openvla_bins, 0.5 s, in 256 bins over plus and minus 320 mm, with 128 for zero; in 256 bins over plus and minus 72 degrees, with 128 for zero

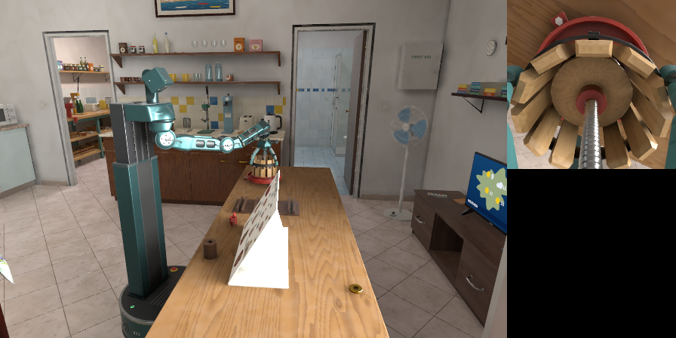R 69 -49 2006, 0 96 29, -11 29 -95, 148, tips 0 -90 148, 79 46 149, -79 46 149. Base. Camera 635, 0 -96 -28

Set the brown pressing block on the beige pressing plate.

128 128 128 128 128 128 255 128 124 125 132 130 125 124 130 126 128 128 128
